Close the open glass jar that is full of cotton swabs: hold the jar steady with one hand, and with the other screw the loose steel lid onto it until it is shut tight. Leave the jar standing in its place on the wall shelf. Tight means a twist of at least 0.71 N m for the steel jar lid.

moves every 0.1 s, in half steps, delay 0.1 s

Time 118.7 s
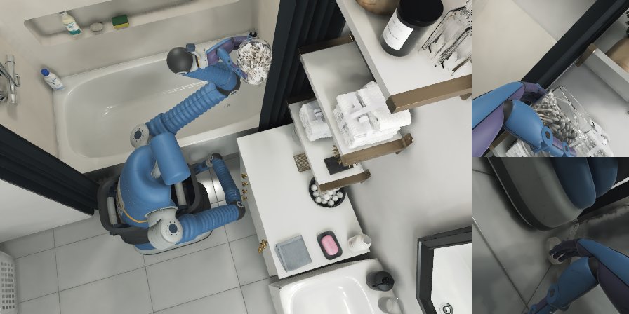C570 R428999442488596525410500457116t515473639i523611642m506611642r489612638e490985342 L510723411587500451451500413103t513515642i523397643m505396642r489396637e484831460

Re525448550
Re520448552
Re513450551
R499500497 L499496497
hold
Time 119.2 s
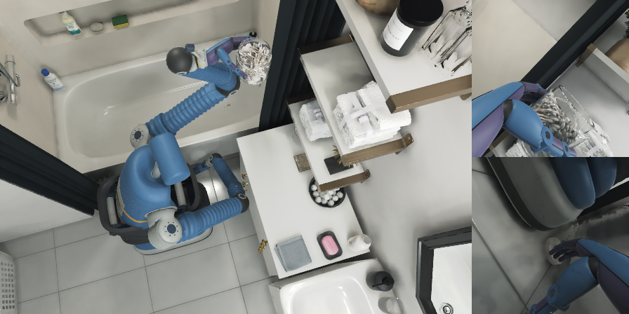C570 R428999442488596525410500457116t515473639i523611642m506611642r489612638e496975350 L510723411587500451451500413103t513515642i523397643m505396642r489396637e484831460

L499496497
R500496500
hold
hold
hold
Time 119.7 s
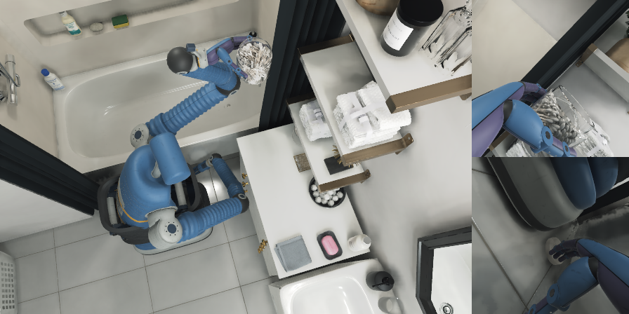C570 R428999442488596525410500457116t515473639i523611642m506611642r489612638e496975350 L510723411587500451451500413103t513515642i523397643m505396642r489396637e484831460

hold
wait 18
R498498499 L500498496
Re486498502 Le506512507
R498498499e474490503 L501498498e506510510
Re465482503 Le506506512
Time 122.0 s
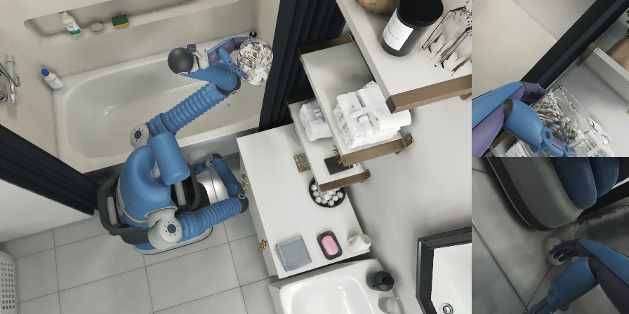C570 R428999441488596525410499457116t515473639i523611642m506611642r489612638e495975350 L511723411587500451451500413103t513515642i523397643m505396642r489396637e484832461

Re456484504 Le507508514
Re454484503 L502500496e507508514
R498498499e456484504 L500498496e505506513
R500498500e463484504 L498496495e504504511
R500496500e470488503 L498494495e503504508
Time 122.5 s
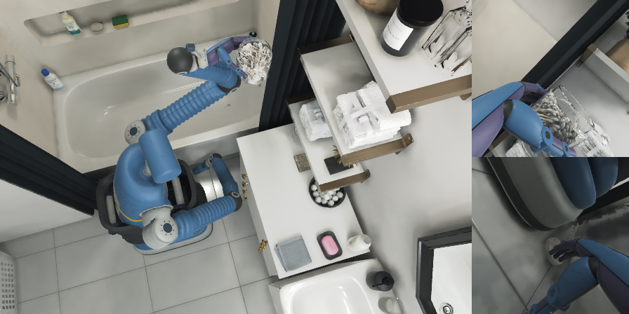C570 R428999442487596525410499457116t515473639i523611642m506611642r489612638e486969351 L510723411587499451451500413103t513515642i523397643m505396642r489396637e485830463

R500494500e481494502 Le501506507
R500494500
hold
hold
hold
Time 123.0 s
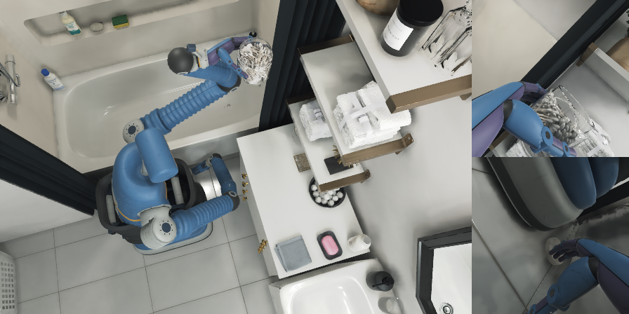C570 R427999442487596525410499457116t515473639i523611642m506611642r489612638e482967352 L511724411587500451451500413103t513515642i523397643m505396642r489396637e485830464

hold
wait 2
Rt500499500i500502499
Rt500494497i500508495m500504497r500502499
Rt500486492i500516490m500513493r500509495
Rt501483488i500520486m500519487r500516489
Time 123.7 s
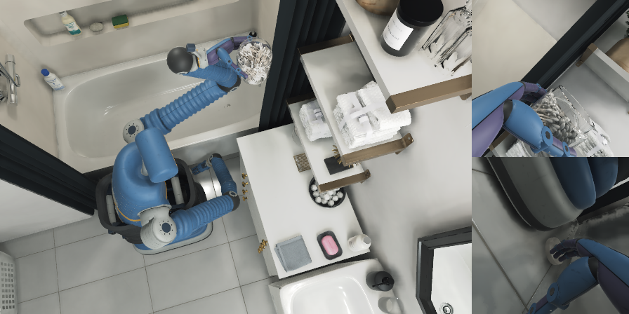C570 R428999442488596525410500457116t515466635i523619637m506616639r489615636e482967352 L510723411587500451451500413103t513515642i523397643m505396642r489396637e485829464

Rt501485487i500516488m500513489r500518486
Rm500511490r501511491
Rr500508493
hold
Rr500503498
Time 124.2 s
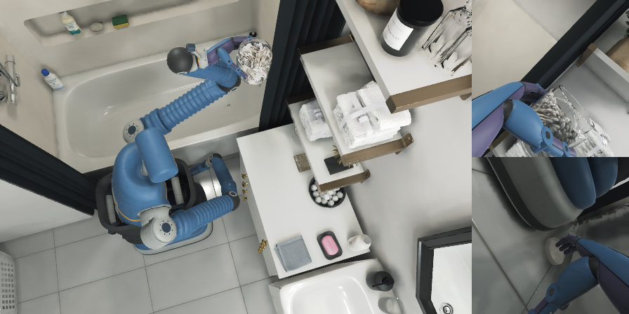C570 R428999442488596525410500457116t515451622i523635625m506634625r490634621e482967352 L510723411587500451451500413103t513515642i523397643m505396642r489396637e485829464

Rt500499499e497498505
Re501488516
Re504480524
R498498499498502499500e502484523
R488500501496506500500e489500515
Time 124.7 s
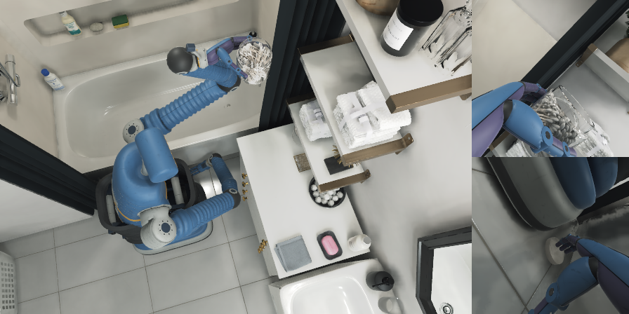C570 R428999442488596525410500457116t515451622i523635625m506635625r490636620e484964354 L510723411587500451451500413103t513515642i523397643m505396642r489396637e485829464

R473502505491510500500e475518506
R458504504487516500500e461532499
R442508501484518501500e458528509
R437506497489512499500e466516515
R435506491e472514511
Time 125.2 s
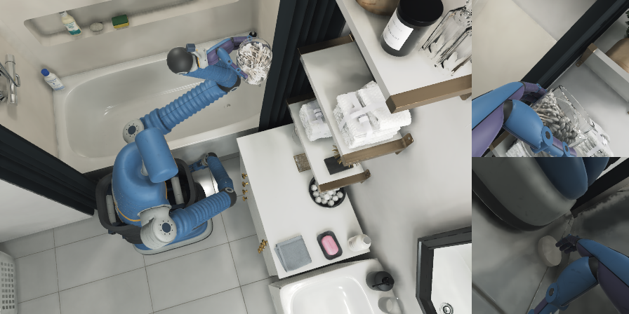C570 R416999442490598515405495469116t515451622i523635625m506635625r490636620e476968358 L510723411587500451451500413103t513515642i523397643m505396642r489396637e485829464

R434506489e473516505
R437508488e471516504
R443508489e471516504
R456512490e472516502
R469516494e472518502
